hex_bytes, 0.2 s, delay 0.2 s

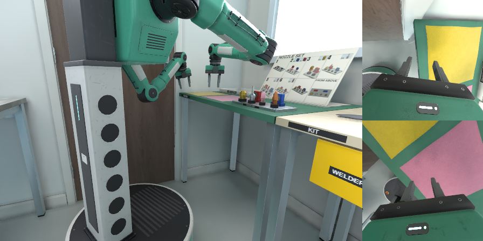R 205 65 1168, -1 100 5, 100 1 -5, 45. L 30 82 1365, 19 93 32, 96 -24 13, 57. Base. Camera 941, 0 24 97, 100 -1 0

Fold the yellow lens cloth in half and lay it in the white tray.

9BA87485681A7F86A49859479BC8C38E97DB7818BA800800800
